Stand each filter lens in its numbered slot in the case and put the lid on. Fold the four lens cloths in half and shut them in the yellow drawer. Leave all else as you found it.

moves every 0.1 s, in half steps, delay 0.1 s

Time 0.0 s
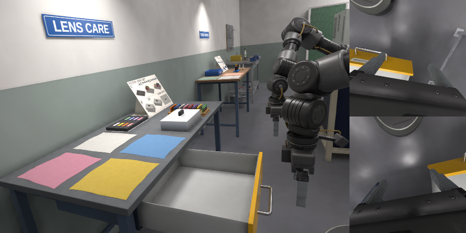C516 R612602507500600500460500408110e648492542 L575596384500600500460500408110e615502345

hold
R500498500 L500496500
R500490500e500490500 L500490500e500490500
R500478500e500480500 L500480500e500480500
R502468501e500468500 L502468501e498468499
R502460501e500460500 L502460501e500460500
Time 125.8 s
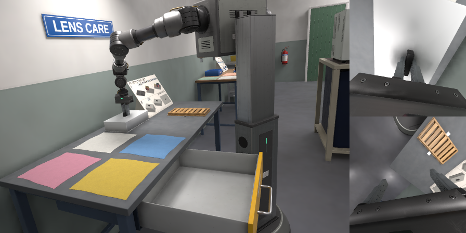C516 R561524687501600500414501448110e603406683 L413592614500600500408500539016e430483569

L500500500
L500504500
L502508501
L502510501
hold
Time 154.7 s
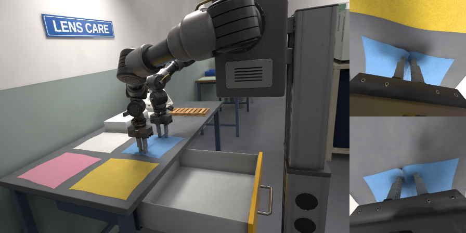C516 R475610542500600500589501454025e516507571 L454610500500600500411500545010e466509448

R500506500498500499490
R502506501498500499490
R502506501501500498492
R502506501501500498493
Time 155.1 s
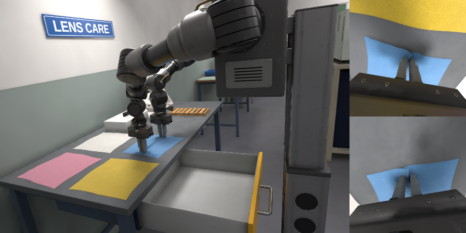C516 R475610542499600500589501454008e517507572 L454610500500600500411500546008e466509448

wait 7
R504508501
hold
R504506501
hold
hold
hold
hold
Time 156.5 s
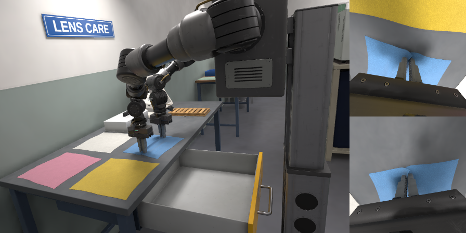C516 R475610542499600500589501454006e516507572 L454610500500600500411500546008e466509448

R504508501
hold
hold
R504506501
hold
hold
R504508501
hold
hold
R504506501
hold
hold
R504508501
hold
hold
R502506501
hold
hold
R504508501
hold
R504506501
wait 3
R502508501
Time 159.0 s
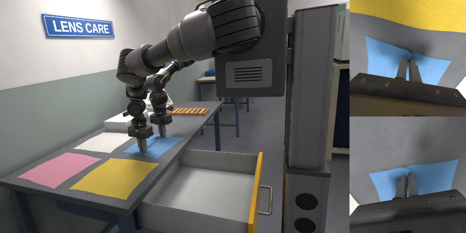C516 R475610542500600500589500454005e516507572 L454610500500600500411500546008e466509448

hold
hold
R504506501
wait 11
R499500502500500500500 L499500502
hold
hold
R500502500500500500495 L501502498500500500495
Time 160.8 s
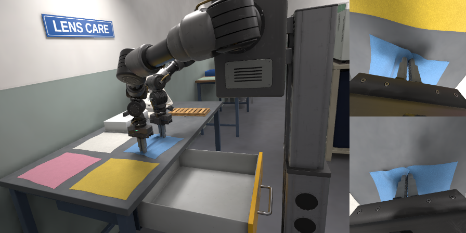C516 R475610542499600500589501454004e517507572 L454610500500600500411500546007e466509449

hold
R500502500500500500540 L498502499500500500540
R500502500500500500540 L498502499500500500540
R500502500500500500540 L498502499500500500540
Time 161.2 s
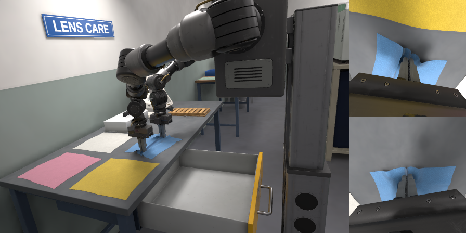C516 R475610542499600500589501454005e517507572 L454610500500600500411500546003e465509448

R500502500500500500536 L498502499500500500540
L498502499500500500536
L500502500
hold
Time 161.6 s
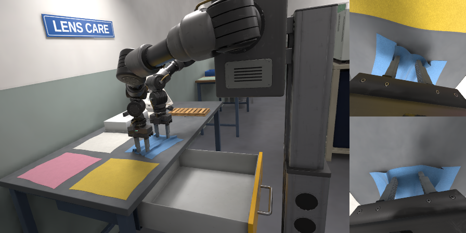C516 R475610543499600500589501454055e517507572 L454610500500600500411500546048e465509448

hold
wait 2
R503496499501500498500 L500496500
R504492500 L500490500
R503484499 L498484499
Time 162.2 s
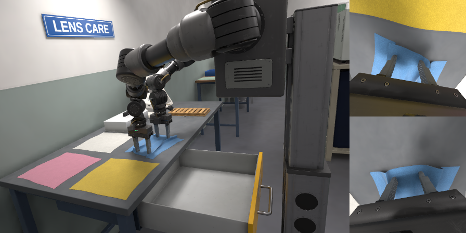C516 R475610542500600500589500454055e516506572 L454609500500600500411500546055e465508448

R500482500 L498482499
R500486500 L500486500
hold
hold
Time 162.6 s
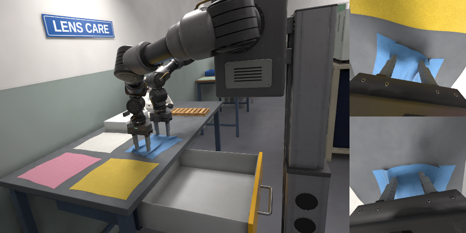C516 R475607543500600500589500454055e517505572 L453607500500600500411500546055e464506448

hold
hold
R501500498
R499500497
hold
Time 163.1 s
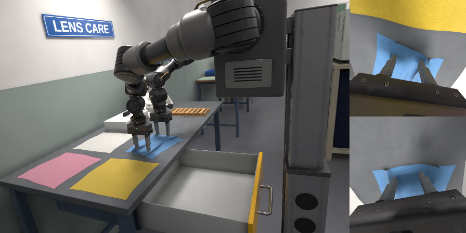C516 R475607543500600500589500454055e517505572 L453607500500600500411500546055e464506448

hold
hold
R506502496500506500480 L499502502500506500480
R512504492500512500500 L496506505500512500500
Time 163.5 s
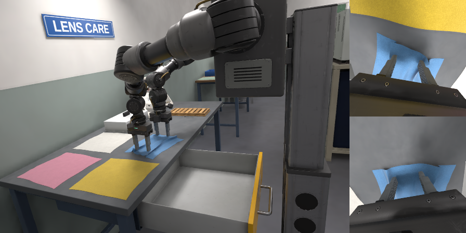C516 R475607542500600500589500454055e517505572 L453607500500600500411500546055e464506448

R517506490500516500500 L495508507500516500500
R515506489498516499500 L493508506500514500500
R513506490498514499500 L496504505500512500500
R510504491500510500500 L497504503500510500500e507512503
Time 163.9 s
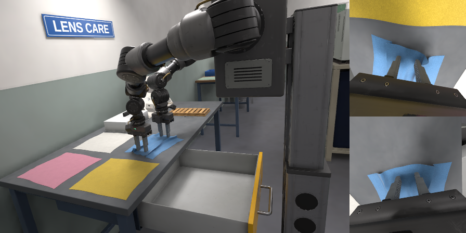C516 R478608540500600500584500445035e518506573 L452608501500600500416500554035e466507449

R507502494500506500500
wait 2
R500500500
hold
L500502500
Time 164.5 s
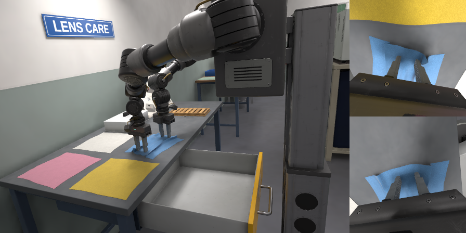C516 R479609540500600500582499442035e518507573 L452608502500600500418500557035e467509450

R500502500 L500504500
R500506500 L500506500
R500508500 L500504500
R500506500 L500504500
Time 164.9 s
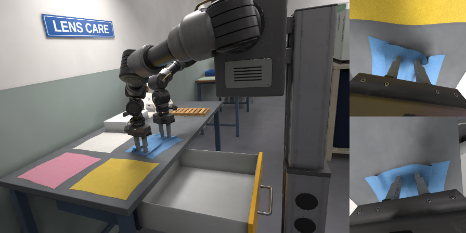C516 R479609540500600499582499442035e518507573 L452609502500600500418500557035e467509450

R500504500 L500506500
R501506498 L500506500
R500506500 L500506500
R500506500
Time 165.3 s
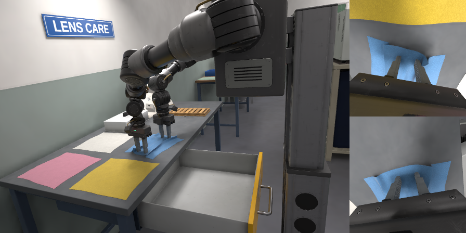C516 R479610540500600500582500442035e518508573 L452610502500600500418500557035e468510450

R500506500500500500500
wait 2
R500506500500500500490 L500506500500502500490
R500506500500500500490 L500506500500502500490
R500506500500500500490 L500506500501500498490
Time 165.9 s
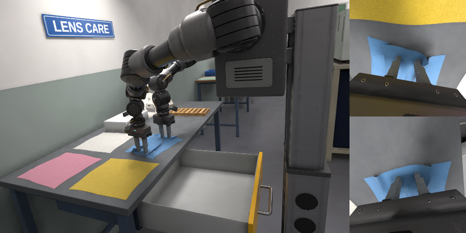C516 R479610540500600500582500442035e518508573 L452610502500600500418500557032e468510451

R500506500500500500490 L500506500501500498490
R500506500500500500490 L500506500500500500490
R497506501500500500490 L500506500498500499490
R499506502500500500491 L500506500498500499491
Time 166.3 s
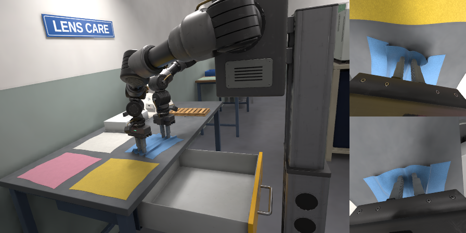C516 R479610539500600500582500442018e518508573 L452610502500600500418500558018e468510450

R499506502500500500491 L500506500501500498495
hold
hold
hold
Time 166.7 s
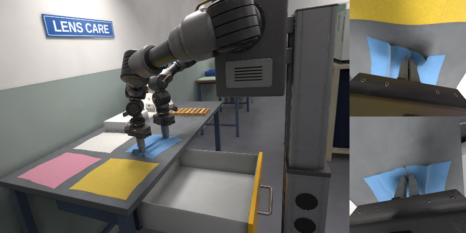C516 R479610539500600500582500442008e518508573 L452610502500600500418500557003e468510450

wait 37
L503508499
hold
L503506499
hold
hold
hold
hold
hold
R500500500 L501502498
R500496500 L501496498
R499488502500500500495 L501488498
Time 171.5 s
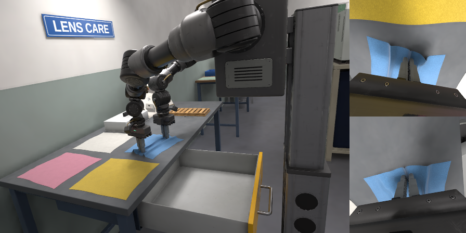C516 R479610539500600500582500442007e518508573 L452610502500600500418500558003e468510450

R500480500 L500480500
R501474498500500500494 L501472498
R501470498 L505466498
R500464500500498500500 L506458496500498500500
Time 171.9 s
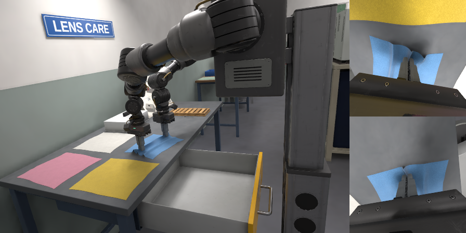C516 R479607539500600500582500442002e518506574 L452607502500600500418500558003e466507449

R501456496500496500500 L509454493500496500500
R504454495498494499500 L514454486500492500500
R506454491500492500500 L518456481498490499500
R506454490500488500500 L520456478498488499500
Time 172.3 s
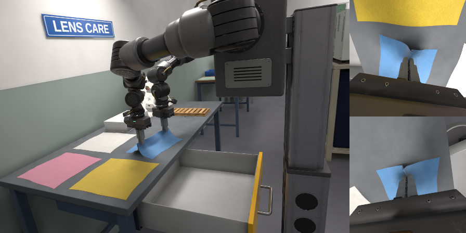C516 R479599539500600500583500444002e519501575 L454598500500600501417500555003e461501446

R504454489501488498500 L522456479498488499500
R504454489499488497500 L522456479500488500500
R504454489500488500500 L523458481500490500500
R506454490500488500500e499462502 L523458481500490500500e485462483
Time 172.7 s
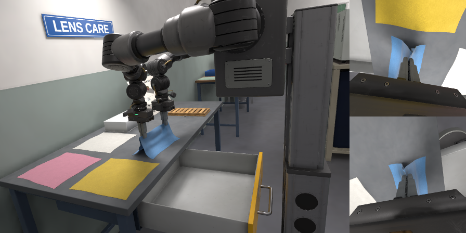C516 R480590537500600500587500451002e519495576 L458589496500600500412500548003e457496441

R506456491500488500500e496452499 L521458480498490499500e492450488
R506460491500490500500e493448495 L520460482498490499500e489456489
R506468491500492500500e495460496 L517468485499492497500e493474486
R502480494 L510482491
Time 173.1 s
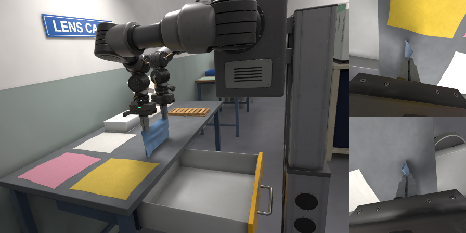C516 R481581535500600500591500458002e518487576 L462581492499600500409500542003e454487437

hold
L500500500500500500500
R500502500500498500500
hold
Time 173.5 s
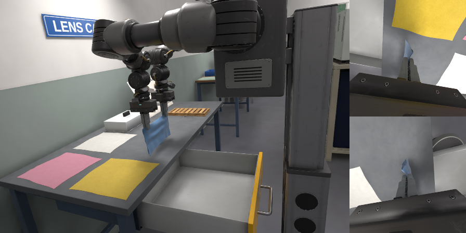C516 R481578535500600500591500459002e518484576 L463579491500600500409501540003e453486436

hold
hold
R500500500
hold
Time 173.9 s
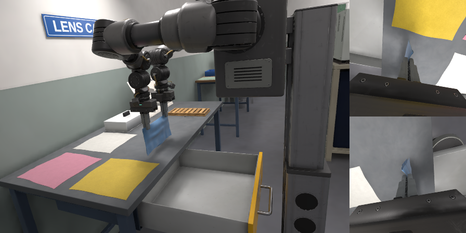C516 R482579534500600500592500460002e518484576 L463579491500600500409500540003e453486436

hold
hold
hold
hold
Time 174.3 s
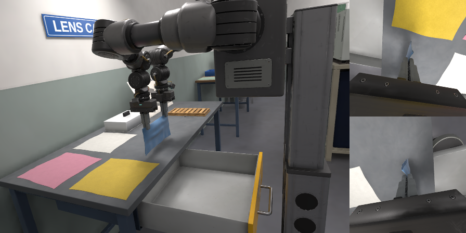C516 R482579535500600500592500460002e518484576 L463579491500600500409500540003e453486436

hold
hold
hold
hold
